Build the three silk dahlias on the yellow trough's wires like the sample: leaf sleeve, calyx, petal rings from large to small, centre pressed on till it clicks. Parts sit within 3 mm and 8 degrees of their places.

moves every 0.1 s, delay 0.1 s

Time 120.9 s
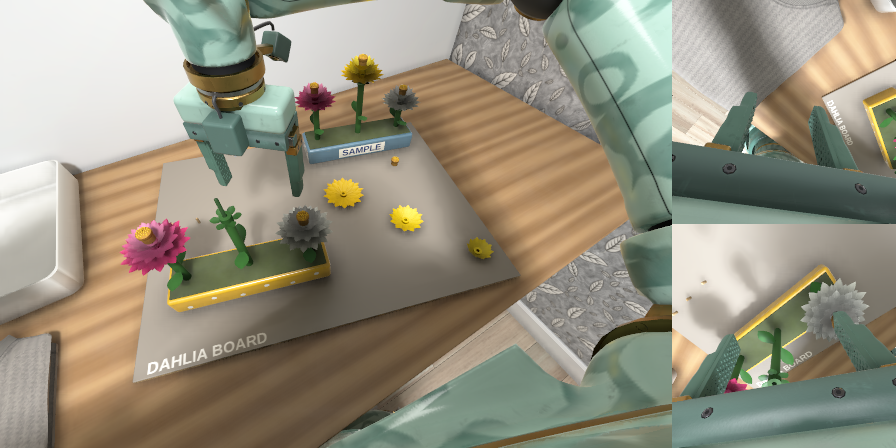C553 R473572318499600499599501483092e548515325 L396551244501600500548499588052e367526185 E476554

R531534527501493500500
R530533528500493500500
R530532529500493499500
R529531531501493499500
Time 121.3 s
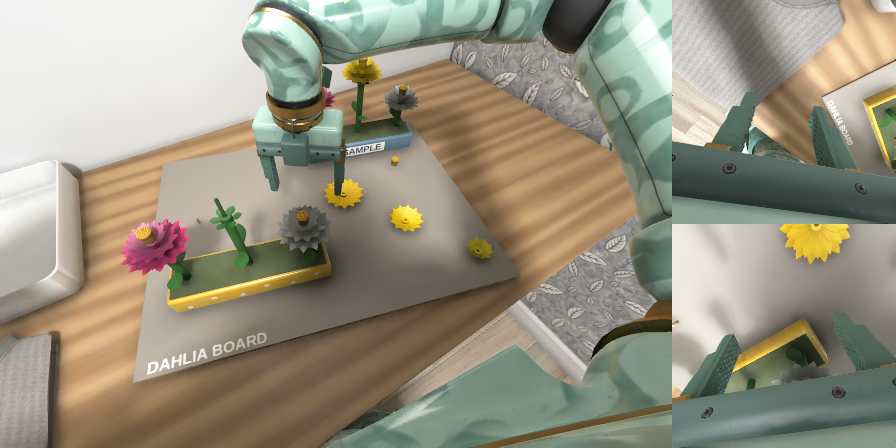C553 R486587330499600500600501494092e561522327 L396551244501600501548499588052e367526185 E476554

R528530533501494500500
R524527530500495500500
R518522524501497500500
R510515514501498500500
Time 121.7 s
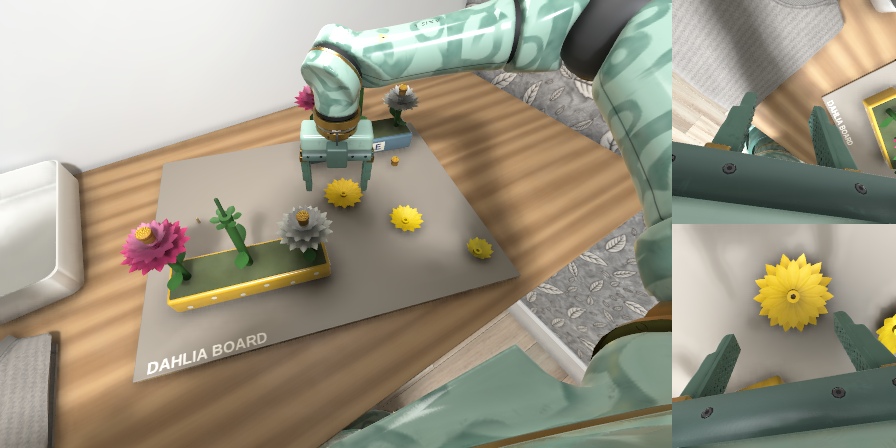C553 R498600344499600500600501503092e567529327 L396551244501600500548499588052e366526184 E476554

R504506505
hold
hold
hold
hold
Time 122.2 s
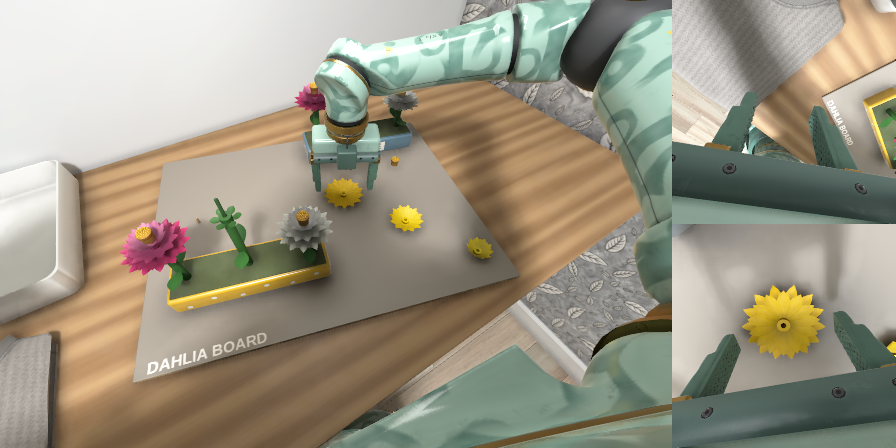C553 R499603346499600501600501504092e568529327 L396551244500600500548499588052e367526185 E476554

R499499499
hold
hold
hold
R500505500
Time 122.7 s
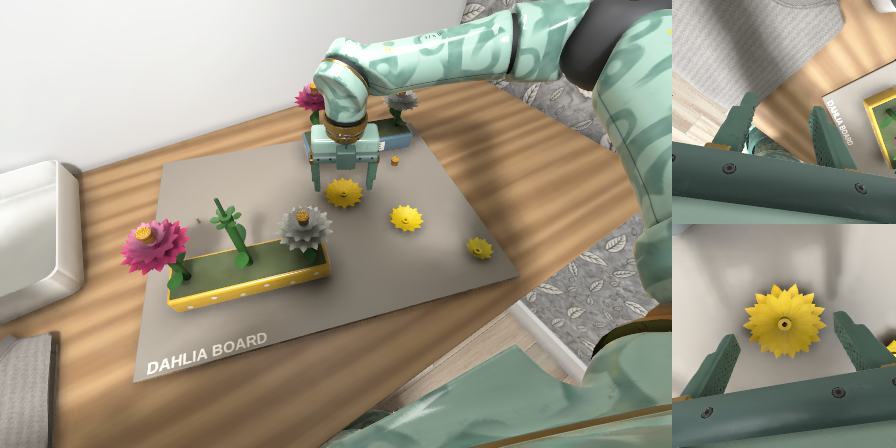C553 R499603346499600501600501504092e568529327 L396551244500600500548499588052e367526185 E476554

R500510499500500500497
R500511499
R501508500
R501505500
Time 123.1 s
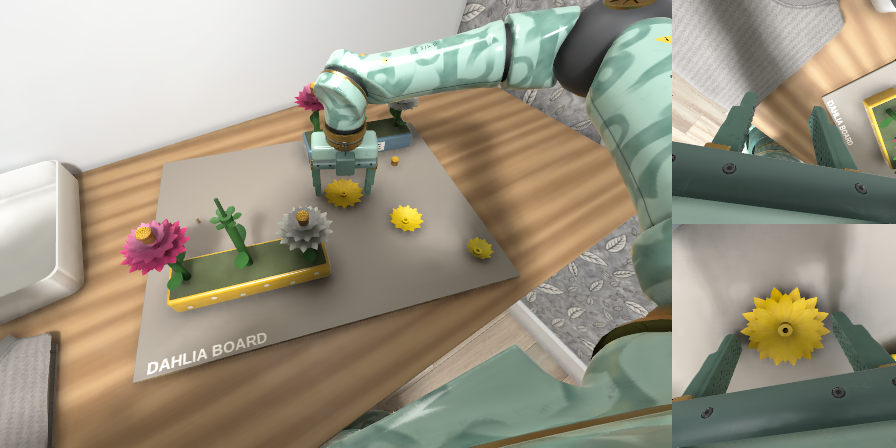C553 R499607346499600500600501504089e567532327 L396551244501600500548499588052e367526185 E476554

R500503500
hold
hold
R501499500500500500497
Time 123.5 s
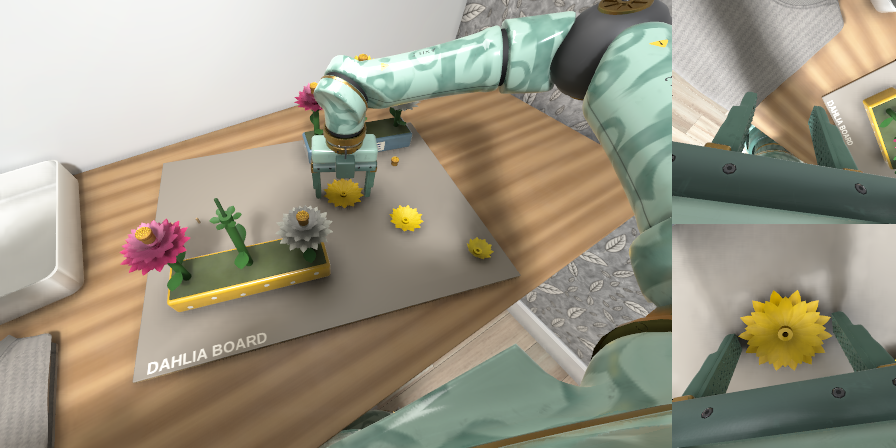C553 R499608346499600501600501504088e567532327 L396551244501600500548499588052e367526185 E476554

hold
R500499499500500500497
hold
R500499500500500500497
